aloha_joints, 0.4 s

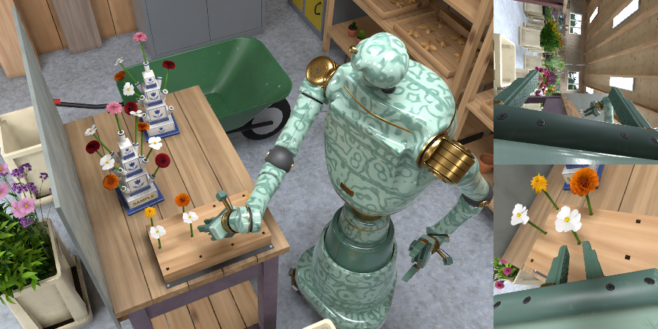R joints 52 -9 -32 61 18 -137 146, 597 -177 1006, 31 -70 -64, -95 -29 -14, 22. L joints -38 10 -23 56 -7 113 -147, 80 264 783, 97 15 17, -15 -13 98, 110. Torso joints 397. Base. Camera 1033 645 2330, -39 -53 -75, -78 62 -3
[-0.664, 0.179, -0.400, 0.982, -0.131, 1.978, -2.571, 1.00, 0.903, -0.151, -0.551, 1.072, 0.308, -2.394, 2.545, 0.20, 0.397, 0.000, 0.000, 0.000]

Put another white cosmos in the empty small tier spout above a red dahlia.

[-0.663, 0.180, -0.400, 0.981, -0.130, 1.979, -2.570, 1.00, 0.981, -0.165, -0.556, 0.841, 0.311, -2.285, 2.536, 0.20, 0.397, 0.000, 0.000, 0.000]
